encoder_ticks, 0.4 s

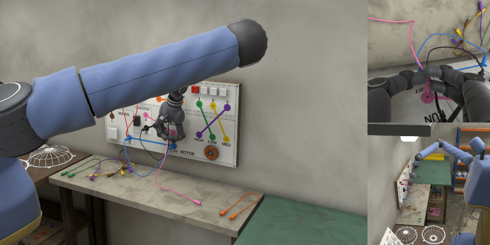R joints 111 42 -116 106 -51 9 69, 825 -143 1010, 21 33 -92, 2 94 35, 0, tips 0 -13 159, 15 1 159, -15 12 161. Torso joints 699. Base. Camera -398 -933 1526, 83 48 -29, 50 -87 -1
3312,2525,724,3254,1468,2149,2838,0,0,-13,159,15,1,159,-15,12,161,699,0,0,2048

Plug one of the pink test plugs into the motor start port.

3308,2521,725,3245,1470,2150,2834,0,0,1,150,15,-8,153,-15,-2,153,699,0,0,2048
